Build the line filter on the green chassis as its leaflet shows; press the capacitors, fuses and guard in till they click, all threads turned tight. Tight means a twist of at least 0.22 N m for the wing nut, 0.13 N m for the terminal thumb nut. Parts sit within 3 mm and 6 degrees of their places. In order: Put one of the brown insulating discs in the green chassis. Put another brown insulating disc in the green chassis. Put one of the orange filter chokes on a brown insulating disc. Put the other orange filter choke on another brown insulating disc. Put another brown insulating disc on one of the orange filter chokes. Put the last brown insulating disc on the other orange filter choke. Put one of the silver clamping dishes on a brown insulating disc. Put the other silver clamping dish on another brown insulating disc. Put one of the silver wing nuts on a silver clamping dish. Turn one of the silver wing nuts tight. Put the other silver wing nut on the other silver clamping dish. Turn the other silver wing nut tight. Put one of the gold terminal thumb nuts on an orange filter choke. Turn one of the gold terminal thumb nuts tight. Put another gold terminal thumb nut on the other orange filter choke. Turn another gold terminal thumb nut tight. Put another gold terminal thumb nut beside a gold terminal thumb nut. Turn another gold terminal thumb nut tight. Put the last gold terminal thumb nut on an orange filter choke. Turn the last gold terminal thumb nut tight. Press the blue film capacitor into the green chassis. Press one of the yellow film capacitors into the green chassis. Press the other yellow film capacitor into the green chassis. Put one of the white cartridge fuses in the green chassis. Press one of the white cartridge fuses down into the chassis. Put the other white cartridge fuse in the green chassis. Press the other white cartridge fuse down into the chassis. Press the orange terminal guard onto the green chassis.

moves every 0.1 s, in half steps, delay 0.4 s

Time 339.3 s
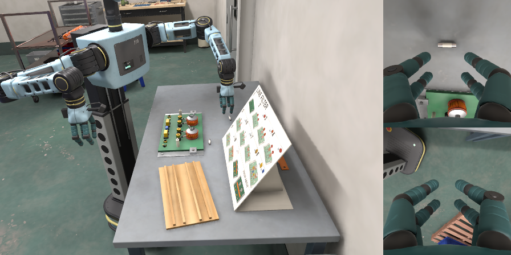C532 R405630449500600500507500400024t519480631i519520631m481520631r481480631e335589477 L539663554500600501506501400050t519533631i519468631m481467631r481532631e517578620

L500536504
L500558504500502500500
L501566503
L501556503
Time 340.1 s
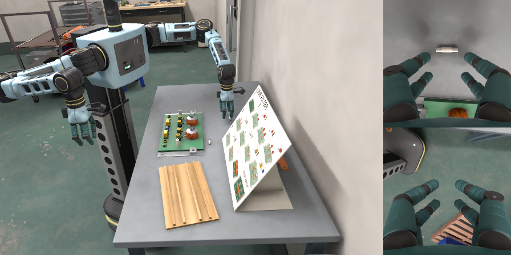C532 R405630449500600500507500400024t519480631i519520631m481520631r481480631e335589477 L540673554500600501506501400050t519533631i519468631m481467631r481532631e517584618

Lt500494500i500506500m500506500r500494500
Lt500499500i500502500m500502500r500498500
Lt500495499i500507499m500508499r500493499
Lt500493499i500511498m500511498r500489498
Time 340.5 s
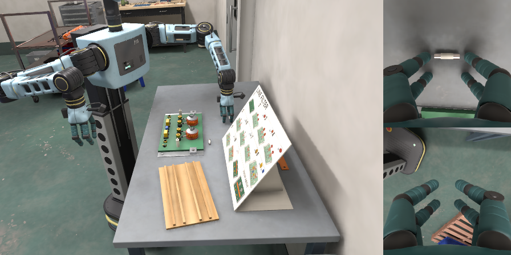C532 R405630449500600500507500400024t519480631i519520631m481520631r481480631e335589477 L540676554500600501505501400050t519533631i519468631m481467631r481532631e517585618

Lt500493499
L499500502t500493499i500509498m500508498r500491498
Lt500493499i500508499m500506499r500494499
Lt500493499
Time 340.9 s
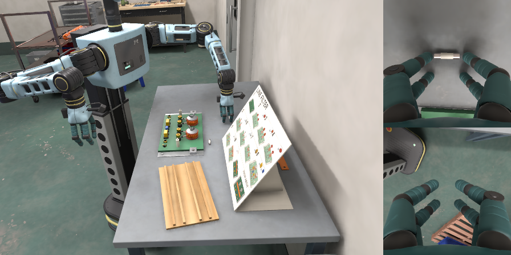C532 R405630449500600500507500400024t519480631i519520631m481520631r481480631e335589477 L540676554500600501505501400041t519529631i519473630m481473631r481527630e517585618

Lt500493499i500509498m500503500r500497500
Li500510498
hold
hold
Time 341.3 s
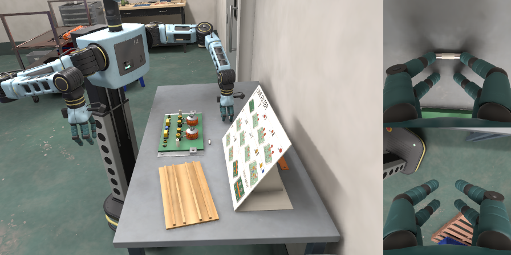C532 R405630449500600500507500400024t519480631i519520631m481520631r481480631e335589477 L540676554500600501505501400034t519526630i519476630m481482629r481517628e517585618

L496474502
L489444503
L457410502
L416396504500502500500e495434541
L371414506e493440535
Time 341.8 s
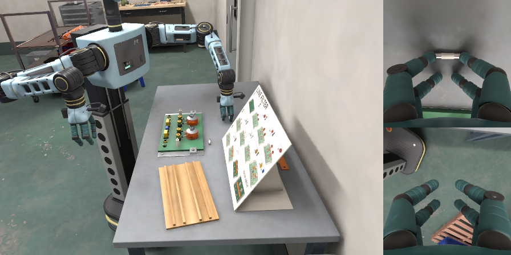C532 R405630449500600500507500400024t519480631i519520631m481520631r481480631e335589477 L540675554500600501505501400034t519525631i519476631m481485629r481515629e517584618

L342444509502504501500e493454519
L324472511501504503500e495470504
L318484509501506503500
L316488510501506503500
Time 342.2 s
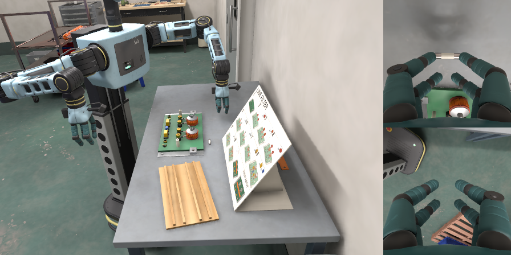C532 R405630449500600500507500400024t519480631i519520631m481520631r481480631e335589477 L528660554501600500505500400034t519525631i519476631m481485629r481515629e516575624

L316492510
L315496512501504503500
L322506511501504503500e495502402
L350536511e489524392
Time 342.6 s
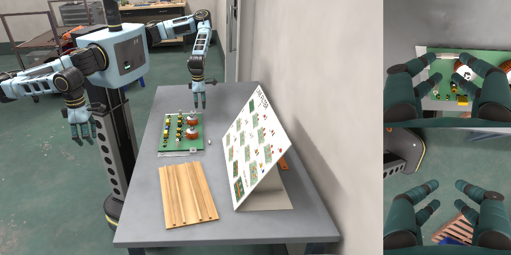C532 R405630449500600500507500400024t519480631i519520631m481520631r481480631e335589477 L499656556502600500502500400034t519525631i519476631m481485629r481515629e516570623

L386566509500504504500e487542400
L431574506
L466562506
L488536505
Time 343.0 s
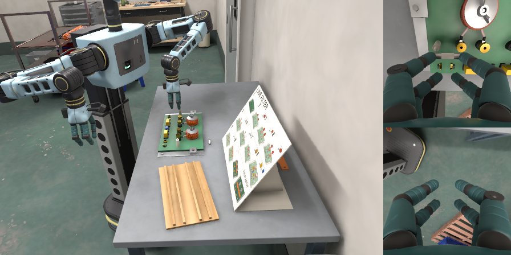C532 R405630449500600500507500400024t519480631i519520631m481520631r481480631e335589477 L469657557502600501499501400034t519525631i519476631m481485629r481515629e515570608

hold
L498504503500500500500
L499500502
hold
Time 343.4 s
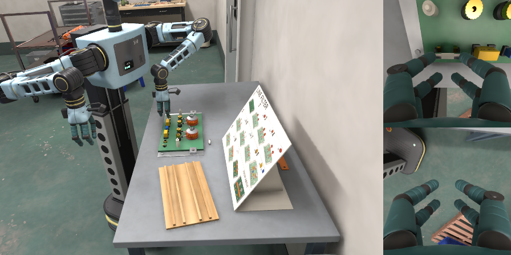C532 R405630449500600500507500400024t519480631i519520631m481520631r481480631e335589477 L460668557500600501498501400034t519525631i519476631m481485629r481515629e514577599

hold
L501502503
L501506503
L501506503
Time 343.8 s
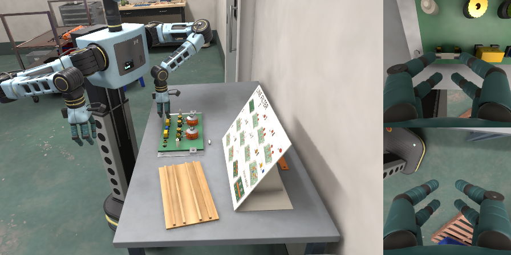C532 R405630449500600500507500400024t519480631i519520631m481520631r481480631e335589477 L460668557500600501498501400034t519525631i519476631m481485629r481515629e514578599

L499506502t500496499i500508498
Lt500499500i500503499
L499502502t500501500i500499500m500499500r500501500
Lt500503500i500497500m500497500r500503500
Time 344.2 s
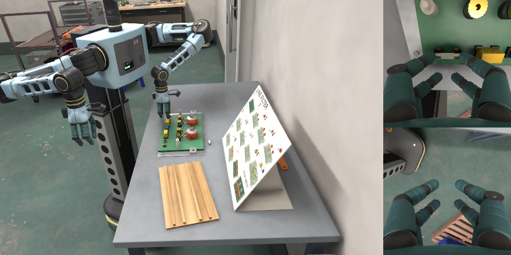C532 R405630449500600500507500400024t519480631i519520631m481520631r481480631e335589477 L461669558500600501498501400034t519525631i519476631m481485629r481515629e514578599

Lt500505500i500495500m500494500r500506500
Lt500506500i500494500m500488501r500512501
Lt500502500i500497500m500489502r500512502
Lm500491502r500509502
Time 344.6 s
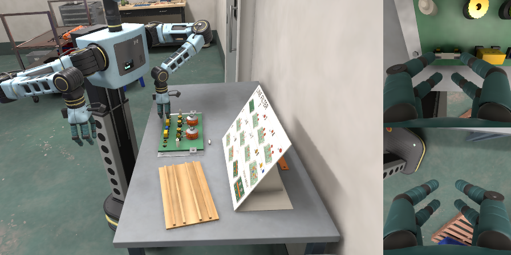C532 R405630449500600500507500400024t519480631i519520631m481520631r481480631e335589477 L461670557500600501498501400037t519527631i519474631m481484629r481516629e514579598

hold
L499496502r500503501
L501492503
L501490503m500499500
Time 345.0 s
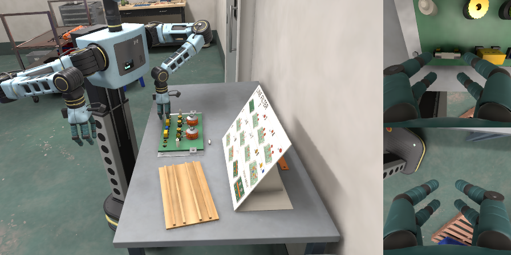C532 R405630449500600500507500400024t519480631i519520631m481520631r481480631e335589477 L461670557500600501498501400046t519531631i519470631m481472631r481527630e514579598

L501490503
L499492502
hold
hold
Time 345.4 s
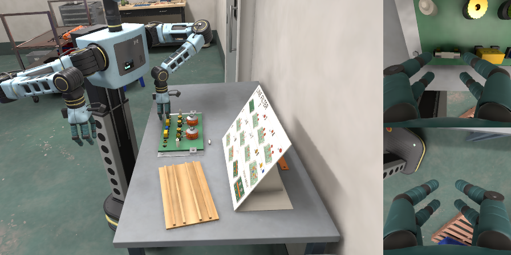C532 R405630449500600500507500400024t519480631i519520631m481520631r481480631e335589477 L461669557500600501498501400045t519531631i519470631m481470631r481530631e514578599

hold
Lt500495500i500505500m500505500r500495500
L499498502t500489500i500511500m500511500r500489500
Lt500488500i500512500m500512500r500488500
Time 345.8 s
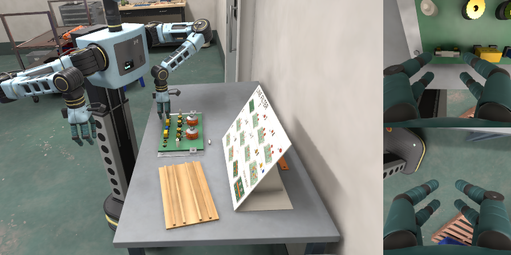C532 R405630449500600500507500400024t519480631i519520631m481520631r481480631e335589477 L461668557500600501498501400045t519531631i519470631m481470631r481530631e514577599

Lt500489500i500511500m500511500r500489500
Lt500497500i500505499m500506499r500494499
Lt500494498i500510497m500510497r500489497
Lt500494498i500510497m500510497r500490497
Lr500492497
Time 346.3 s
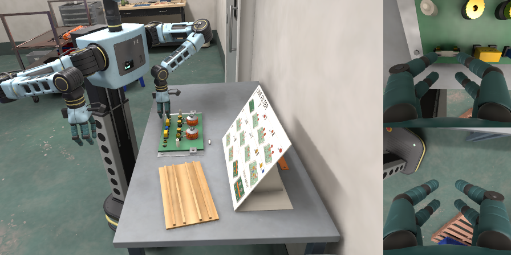C532 R405630449500600500507500400024t519480631i519520631m481520631r481480631e335589477 L461668557500600501498501400021t519518631i519481631m481481631r481519631e514577599

Lt500501502i500496502m500496502r500504502
L499500502t500503502
L499504502
L499508502r500503501
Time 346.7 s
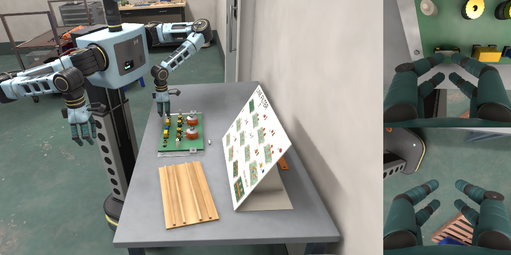C532 R405630449500600500507500400024t519480631i519520631m481520631r481480631e335589477 L461668557500600501498501400005t519512629i519491628m481491629r481508628e514577599

L499512502
L498514503
L500514504t500502501
L500516504i500499501
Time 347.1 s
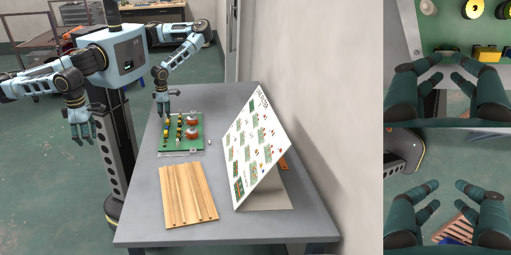C532 R405630449500600500507500400024t519480631i519520631m481520631r481480631e335589477 L461668557500600501498501400012t519514631i519486631m481485631r481514631e514578599

hold
hold
Lt500503501
Li500498501
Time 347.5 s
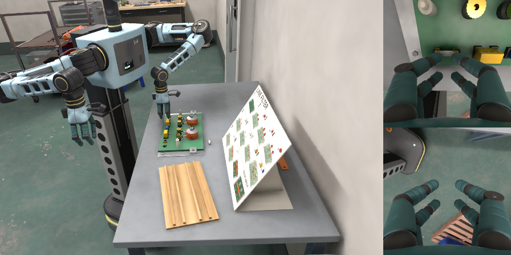C532 R405630449501600500507500400024t519480631i519520631m481520631r481480631e335589477 L461669557501600501498501400012t519514631i519486630m481485631r481515631e514578598

Li500498502
R504498505500502500500t500494500i500506500m500506500r500494500 L501510503t500506502i500495502m500497500r500503500
R522504513500518500500t500487500i500513500m500513500r500487500 L501504503t500507502i500494502
R549512524500538500500 L501494503t500507502i500493502r500503500
R587524542500570500500i500508500 L507472504t500508502i500492502
R620532556500596500500 L519450511t500506501
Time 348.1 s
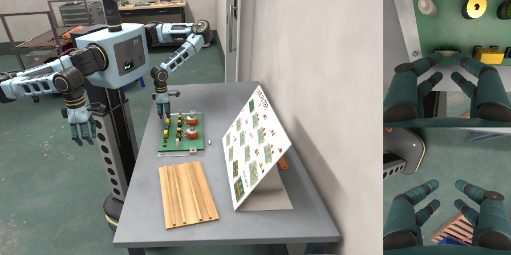C532 R405630449501600500507500400026t519479631i519521631m481521631r481479631e335589477 L460669557501600501498501400013t519515630i519486630m481484631r481515631e514578598

R639538568501614498500 L557432529t500499499i500500499
R646540574499620497500 L598428551t500496499i500502499
R650540576499622497500 L632438568i500503499
R652540577499624497500 L646452579e481468686
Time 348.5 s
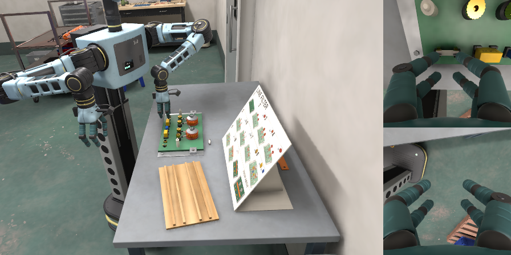C532 R417634454500600500473500404049t519467631i519532631m481532631r481468631e343586467 L462666558500600501498501400027t519522632i519479632m481482631r481518631e514576601

R652540577500624496500 L647464593
R651542575500624496500e686488468 L638468604e443526687
R651542575500624496500e687490489 L623468623e420558687
R652540573499624497500 L606468639
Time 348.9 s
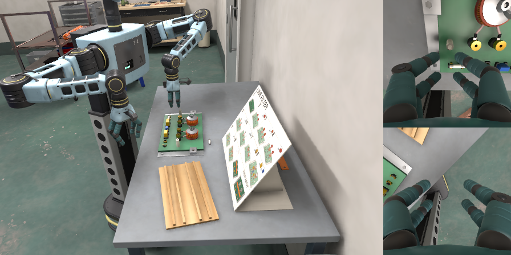C532 R443641466499600499417499445049t519467631i519533631m481533631r481467631e369582450 L481655567500600500498500400021t519518631i519481631m481482631r481518631e515568628

R651540575499624497500 L588468654
R651540575499624497500 L574468662
R649542574499624495500 L558470666
R650542572499624495500 L546470662
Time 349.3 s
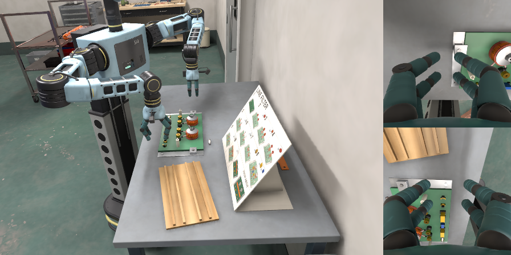C532 R469648478499600500401499515049t519467631i519533631m481533631r481467631e401581446 L504649586500600500498500400020t519518631i519482631m481482631r481518631e502575660

R649542571499622495500 L532476639
R643540568500618496500 L521482607
R620536556500598496500 L511490564
R590528541499574495500
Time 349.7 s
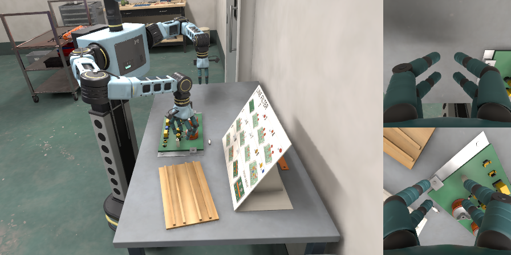C532 R495655491499600500436499577049t519467631i519533631m481533631r481467631e428585456 L515644613500600499498499400020t519518631i519482631m481482631r481518631e477588680

R550516522499544495500
R521506508 L496498500502500501500
hold
R498500499
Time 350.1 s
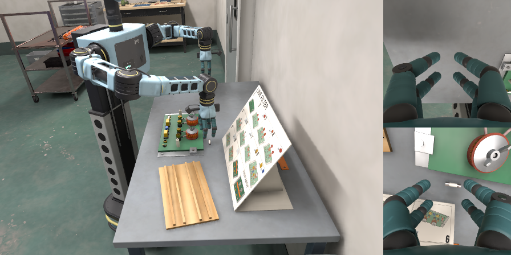C532 R516662501499600500491500600049t519467631i519533631m481533631r481467631e447591474 L519642627500600500498500400020t519518631i519482631m481482631r481518631e467592684

R498500499
hold
hold
L497498498
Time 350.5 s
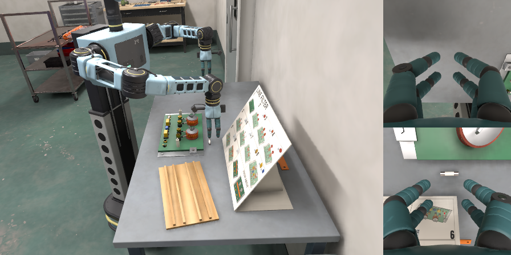C532 R519663502500600500500500600049t519467631i519533631m481533631r481467631e448592477 L518642627500600501498501400020t519518631i519482631m481482631r481518631e467592684

L498498496
hold
hold
hold
R499518502
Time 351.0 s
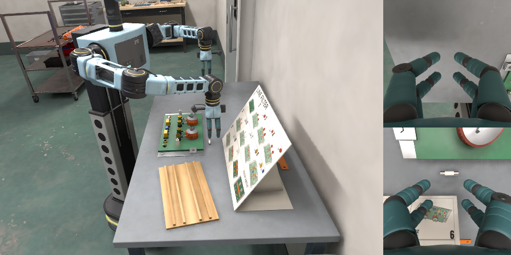C532 R519663502501600500500500600049t519467631i519533631m481533631r481467631e448592477 L518642627500600501498501400020t519518631i519482631m481482631r481518631e467592684

R500536504500502500500
R499558506
R499566506
R498558503
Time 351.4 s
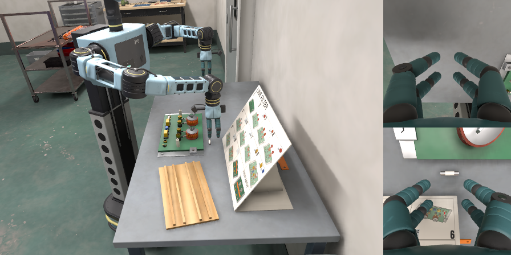C532 R520663502501600500500500600049t519467631i519533631m481533631r481467631e449592477 L519642627500600501498501400020t519518631i519482631m481482631r481518631e468592684

R497540501
R498518499
hold
hold
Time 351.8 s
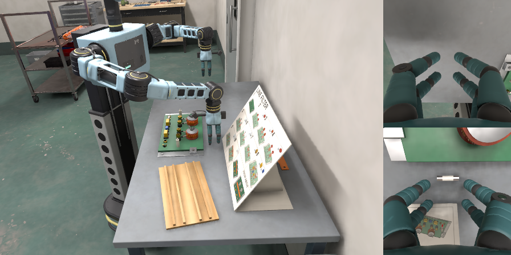C532 R520674504500600500501500600049t519467631i519533631m481533631r481467631e450597480 L519642627500600501498501400020t519518631i519482631m481482631r481518631e468592684

Rt500506500i500494500m500494500r500506500
Rt500502500i500498500m500497500r500503500
Rt500505499i500492499m500491499r500508499
Rt500508498i500489498m500488498r500511498
Ri500489498
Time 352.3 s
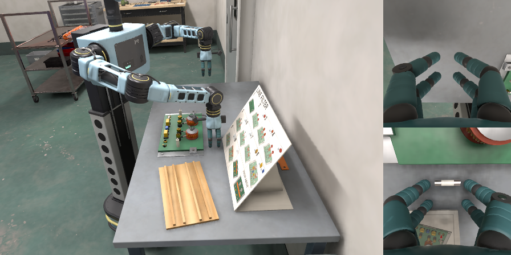C532 R520676504500600500501500600049t519467631i519533631m481533631r481467631e450599481 L519642627500600501498501400020t519518631i519482631m481482631r481518631e468592684

Rt500507499i500491498m500492498r500509498
Rt500507499i500491499m500495499r500506499
Ri500490498m500496499
hold
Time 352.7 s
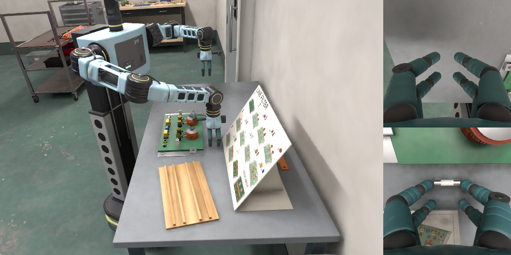C532 R520676504500600500501500600035t519474630i519525630m481522630r481477630e450599481 L519642627500600501498501400020t519518631i519482631m481482631r481518631e468592684

hold
R496478500
R493452496
R480416486
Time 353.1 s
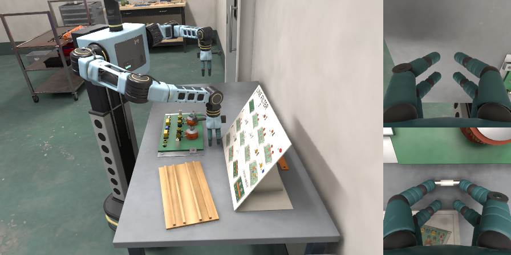C532 R520676504500600500501500600034t519475630i519525631m481516629r481484629e450599481 L519642627500600501498501400020t519518631i519482631m481482631r481518631e468592684

R460396474e469440438
R415410471
R374438477
R343466487501502503500
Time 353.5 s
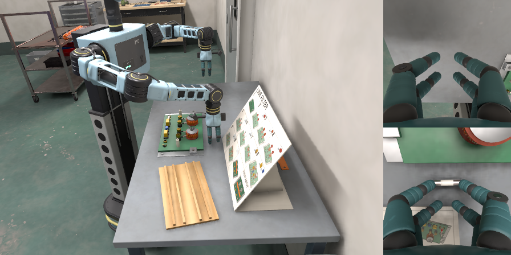C532 R519670503501600500501500600034t519475630i519525631m481515629r481484629e449595478 L519642627500600501498501400020t519518631i519482631m481482631r481518631e468592684

R332480494
R329494499
R337510502 L497498501
R368540504
